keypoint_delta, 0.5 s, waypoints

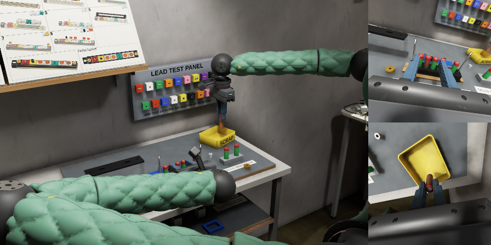R 135 536 1341, -1 100 0, -49 0 87, 15. L -25 549 970, -49 17 86, 87 0 49, 41. Camera 656, -1 39 92, 100 3 0

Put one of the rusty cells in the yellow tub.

R498541500497500507504500493 L501501501499499500499499500
